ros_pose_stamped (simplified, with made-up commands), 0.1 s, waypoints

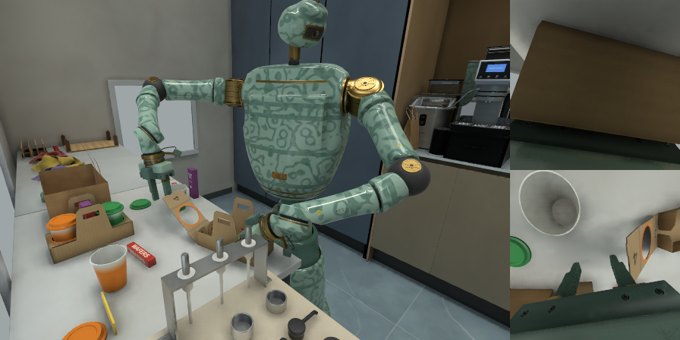R 433 -297 94, -1 12 -99, 1 99 12, 53. L 433 -7 28, 1 -83 -56, 100 0 1, 107. Base. Camera 967 355 456, -83 -46 -32, -49 87 1
right_pose: {position: {x: 0.4331, y: -0.2969, z: 0.0939}, orientation: {x: -0.003, y: -0.998, z: -0.060, w: 0.004}}
right_gripper: {position: 0.0534}
left_pose: {position: {x: 0.4329, y: -0.0070, z: 0.0280}, orientation: {x: 0.624, y: 0.625, z: -0.329, w: 0.334}}
left_gripper: {position: 0.1066}
base: {forward: 0.0000, left: 0.0000, turn_left: 0.000}

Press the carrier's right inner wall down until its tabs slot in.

right_pose: {position: {x: 0.4328, y: -0.2969, z: 0.0936}, orientation: {x: -0.003, y: -0.998, z: -0.060, w: 0.005}}
left_pose: {position: {x: 0.4322, y: -0.0071, z: 0.0215}, orientation: {x: 0.624, y: 0.625, z: -0.329, w: 0.335}}
base: {forward: 0.0000, left: 0.0001, turn_left: 0.001}
